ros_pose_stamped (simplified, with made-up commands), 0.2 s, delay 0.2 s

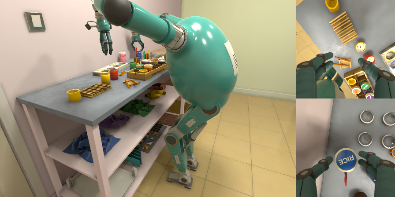R 655 -421 935, 4 -36 -93, -99 -16 2, 63, tips 0 -41 146, 12 40 147, -12 39 146. L 370 361 1044, 0 1 -100, 83 -56 -1, 61, tips 0 40 145, 12 -38 147, -12 -38 147. Base. Camera -236 1030 1167, 44 -80 -41, -88 -47 -3
right_pose: {position: {x: 0.6547, y: -0.4215, z: 0.9351}, orientation: {x: 0.749, y: -0.637, z: 0.134, w: 0.125}}
right_gripper: {position: 0.0632}
right_thumb: {thumb_x: 0.0000, thumb_y: -0.0407, thumb_z: 0.1455}
right_index: {index_x: 0.0115, index_y: 0.0398, index_z: 0.1465}
right_middle: {middle_x: -0.0115, middle_y: 0.0394, middle_z: 0.1465}
left_pose: {position: {x: 0.3703, y: 0.3606, z: 1.0444}, orientation: {x: -0.882, y: -0.472, z: -0.001, w: 0.005}}
left_gripper: {position: 0.0609}
left_thumb: {thumb_x: 0.0000, thumb_y: 0.0396, thumb_z: 0.1453}
left_index: {index_x: 0.0115, index_y: -0.0384, index_z: 0.1465}
left_middle: {middle_x: -0.0115, middle_y: -0.0383, middle_z: 0.1466}
base: {forward: 0.0000, left: 0.0000, turn_left: 0.000}

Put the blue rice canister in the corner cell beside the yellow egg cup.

right_pose: {position: {x: 0.6546, y: -0.4216, z: 0.9353}, orientation: {x: 0.749, y: -0.637, z: 0.134, w: 0.125}}
right_gripper: {position: 0.0490}
right_thumb: {thumb_x: 0.0000, thumb_y: -0.0326, thumb_z: 0.1455}
right_index: {index_x: 0.0115, index_y: 0.0318, index_z: 0.1466}
right_middle: {middle_x: -0.0115, middle_y: 0.0314, middle_z: 0.1465}
left_gripper: {position: 0.0619}
left_thumb: {thumb_x: 0.0000, thumb_y: 0.0401, thumb_z: 0.1454}
left_index: {index_x: 0.0115, index_y: -0.0391, index_z: 0.1465}
left_middle: {middle_x: -0.0115, middle_y: -0.0386, middle_z: 0.1467}
base: {forward: -0.0002, left: -0.0001, turn_left: 0.000}
